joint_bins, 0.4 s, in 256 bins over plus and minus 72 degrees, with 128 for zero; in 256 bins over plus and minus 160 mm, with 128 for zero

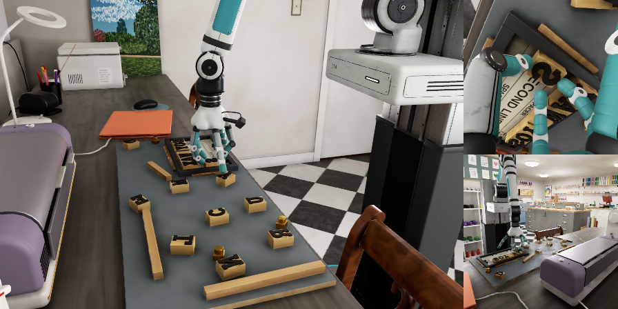R joints 11 43 118 0 18 0, 489 -87 46, 0 0 -100, 98 -19 0, 41, tips 0 -28 147, 109 -35 133, 18 24 147, -16 22 146, -105 -34 135. Torso joints 762. Base. Camera 622 858 436, -18 -91 -37, -98 19 1

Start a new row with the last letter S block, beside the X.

128 128 128 128 128 128 76 128 124 128 128 128 128 130 131 128 126 131 128 128 128 128 128 128 128 128
